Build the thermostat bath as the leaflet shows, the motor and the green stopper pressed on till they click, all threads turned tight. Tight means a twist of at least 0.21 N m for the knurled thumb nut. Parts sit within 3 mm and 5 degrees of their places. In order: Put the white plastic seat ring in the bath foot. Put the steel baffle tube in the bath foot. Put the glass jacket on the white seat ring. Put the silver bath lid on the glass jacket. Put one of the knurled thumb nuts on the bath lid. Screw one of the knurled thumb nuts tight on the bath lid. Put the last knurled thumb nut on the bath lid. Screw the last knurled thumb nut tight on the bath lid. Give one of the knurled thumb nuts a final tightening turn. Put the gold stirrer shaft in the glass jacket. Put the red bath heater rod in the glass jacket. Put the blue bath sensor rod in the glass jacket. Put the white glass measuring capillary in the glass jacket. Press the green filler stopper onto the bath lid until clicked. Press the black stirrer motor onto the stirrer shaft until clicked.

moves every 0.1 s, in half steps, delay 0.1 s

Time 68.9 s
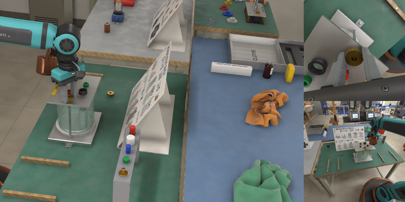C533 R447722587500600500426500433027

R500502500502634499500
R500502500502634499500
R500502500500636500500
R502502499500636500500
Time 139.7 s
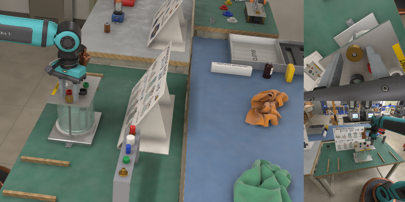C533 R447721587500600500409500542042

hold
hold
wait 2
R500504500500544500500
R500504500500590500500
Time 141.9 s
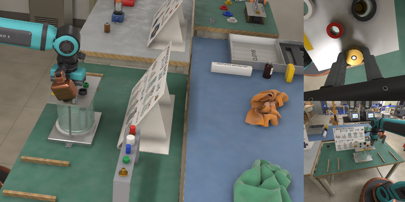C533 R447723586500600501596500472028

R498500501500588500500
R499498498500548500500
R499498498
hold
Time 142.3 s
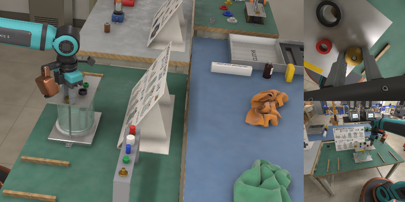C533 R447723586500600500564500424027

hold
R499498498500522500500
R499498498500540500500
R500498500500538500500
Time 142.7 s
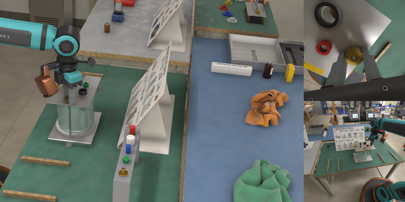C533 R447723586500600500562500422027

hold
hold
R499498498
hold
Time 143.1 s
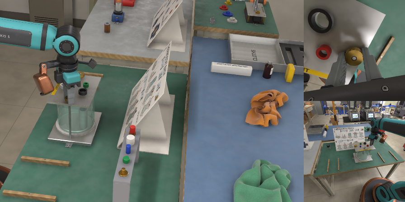C533 R447723587500600500550500413027

R499498498500504500510
hold
hold
hold
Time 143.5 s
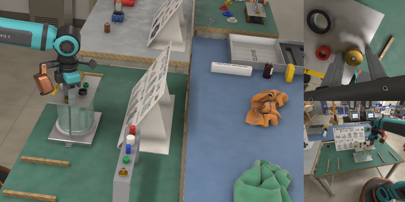C533 R447723586500600500548500412037

R497496499
R498482501
R500466496500498500500
R515454474500484500500
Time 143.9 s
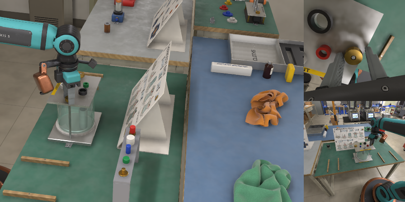C533 R447722586500600500548500412037

R531452447499468503500
R550458421495448504500
R560464403494434505493
R564472394492424506500
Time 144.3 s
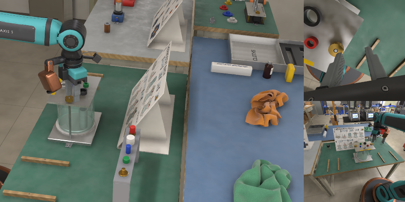C533 R454713574498600499570500429036

R565478392490418507500
R564484394489416505500
R564488399488414503500
R561490402487414501500
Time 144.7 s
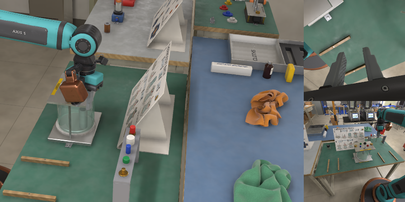C533 R464710558497600493594501465030

R562492404487414499500
R562498404488414497500
R563500406488414497500
R563506406489414494500
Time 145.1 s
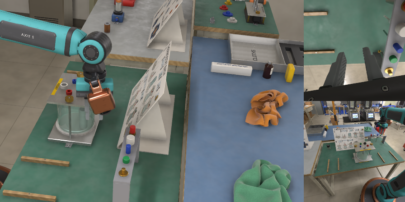C533 R475710541502599486599500517030

R567508404489414494500
R570514401490414492500
R570522401490416492500
R570532401491420491500
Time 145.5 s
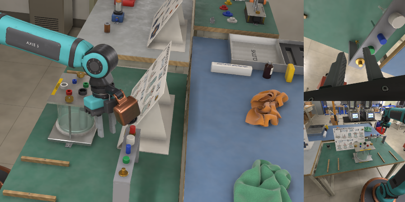C533 R487712524513598485577500564030

R564540408493428490500
R552542426494444492500
R536538449497462493500
R518524472498478496500
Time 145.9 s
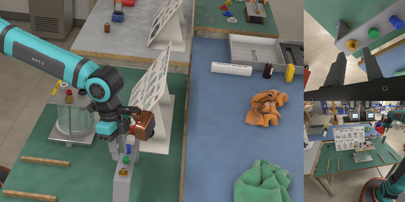C533 R497719508523597489545500589030

hold
R501502497
hold
hold
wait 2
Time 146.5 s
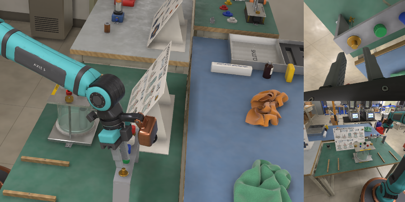C533 R499721506525596490539500592030

R497496503
R498496505
hold
hold
hold
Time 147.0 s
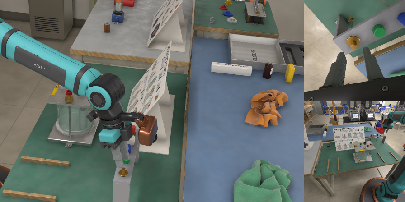C533 R499721506525596490539500592030

R498516501499500498500
R497534499
R497546499
R498542501
R496526502
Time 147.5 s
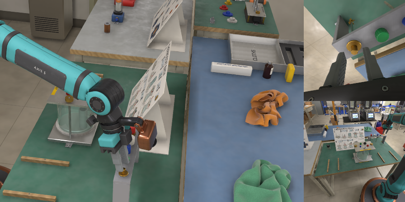C533 R499727506525596489539500592030

R496510502
R496500502
R498498501499500498470
hold
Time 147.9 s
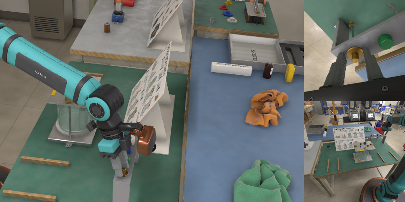C533 R499730506525596489539500592030

hold
hold
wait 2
R496480502
R496462502
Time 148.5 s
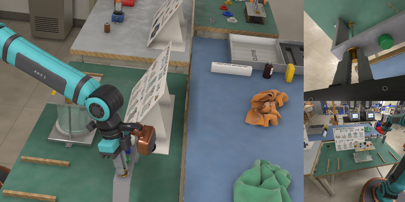C533 R499730506526596489539500592012

R496436502
R499418503
R499408503
R498402501
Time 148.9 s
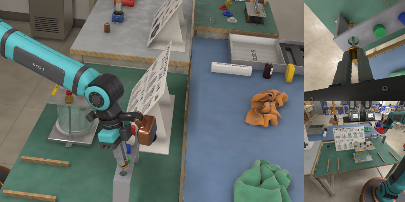C533 R499717506526596489539500592012

R498402501
R498400501
R496402506
R491406515500498500500
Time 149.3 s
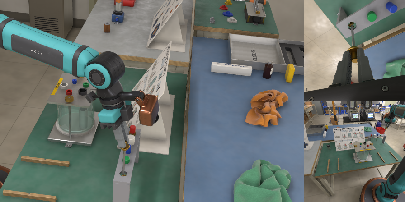C533 R499700506526596489539500592012

R478414543500494500500
R465422573500488500500
R453432596500482500500
R447442607500480500500
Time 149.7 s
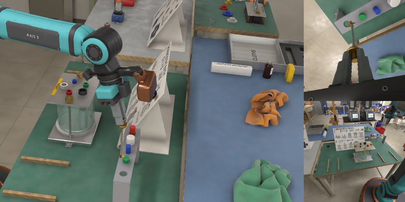C533 R496688514526596490535500594012

R444454610500478500500
R444462615500476500500
R443468618500474500500
R443472618502474499500
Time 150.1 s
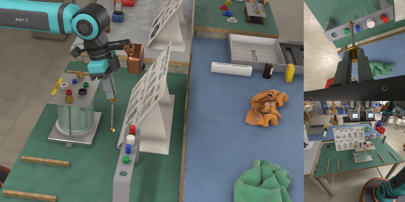C533 R487680534527596493521501598012

R443478618503472501500
R442480620503472501500
R442486620502472499500
R442492620502472499500
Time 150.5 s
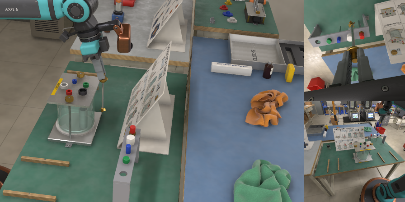C533 R478676555528596498505501600012

R442496620502472499500
R442502620503474501500
R442508620503474501500
R441516618503476501500
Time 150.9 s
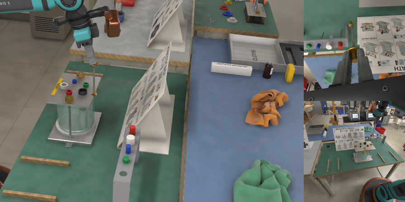C533 R468676576528596502489501599012

R443528613502478499500
R447536603502482499500
R458540582501486502500
R470536560501490502500
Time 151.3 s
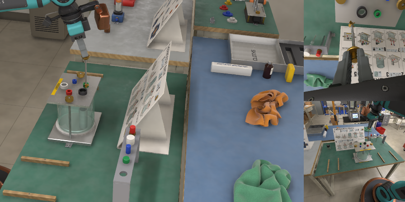C533 R458682597528596506476501597012

R484524533
hold
R497500503502498499500
R498498501
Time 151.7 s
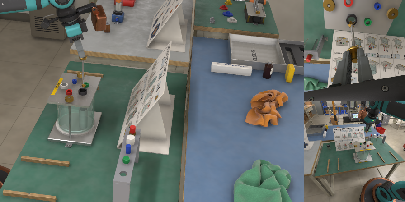C533 R457685602527596507473501596012

hold
R497500499
R497512499
R497524499
R497534499
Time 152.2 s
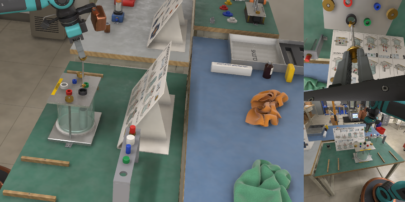C533 R457686602527596507473500596012

R497538499
R497552499
R497570499
R497586499
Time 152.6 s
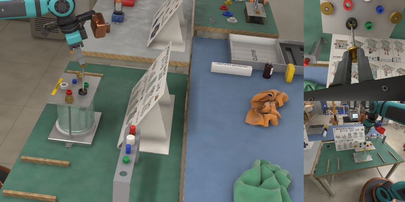C533 R457693602527596507473500596012

R497592499
R497588499
R497580499
R497562499
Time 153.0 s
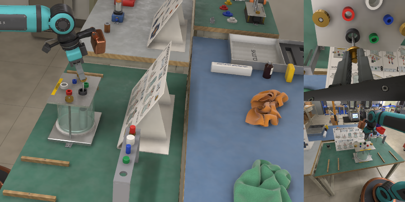C533 R457709602527596507473500596012

R497546499
R497526499
hold
hold
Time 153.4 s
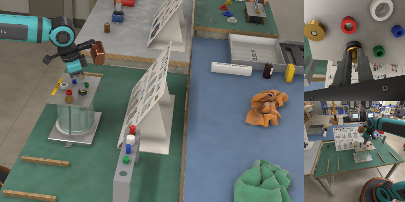C533 R457719602527596507473500596012

hold
R497502499501500502513
hold
hold
hold
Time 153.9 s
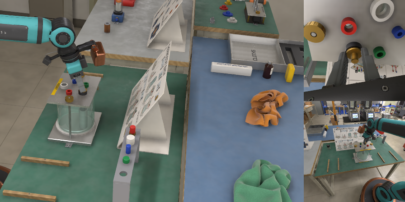C533 R457719602527596508473500596025

R500490500
R500474500
R508458490500502500500
R523450474500506500500
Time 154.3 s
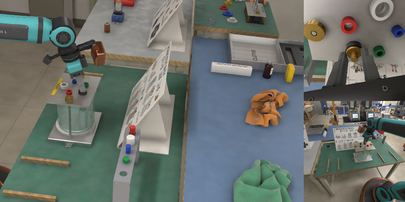C533 R457718602526596508473500596025

R548454455500510500500
R572464435499514503500
R585476420497518503511
R592486413498520505500
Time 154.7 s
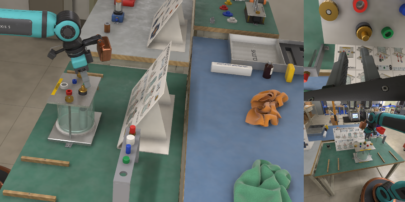C533 R464710595526596507477500597025

R593496410498522505500
R595502409500524504500
R593510410497524503500
R592518413497524503500
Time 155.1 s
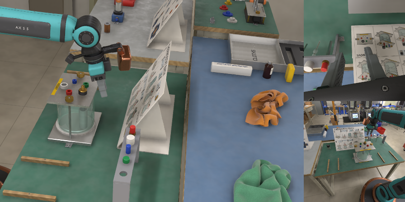C533 R480709579523597503490499600036

R591526415497522503500
R588532417499520503500
R576536429499516503500
R557536446499512503500
